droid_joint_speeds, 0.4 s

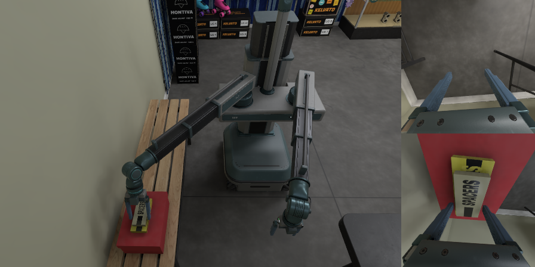R joints 41 178 178 16 -73 -43, 716 -665 609, 40 0 -92, 0 100 0, 71. L joints -16 162 192 0 -90 16, 773 -44 590, 0 0 -100, 0 100 0, 80. Torso joints 340. Camera 1148 -346 1624, -68 -4 -74, -3 100 -4

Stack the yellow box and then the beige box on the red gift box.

[0.02, -0.008, -0.008, 0.06, 0.06, -0.04, 0.00, 0.00, 0.000, 0.000, 0.00, 0.00, 0.00, 0.00, 0.000]
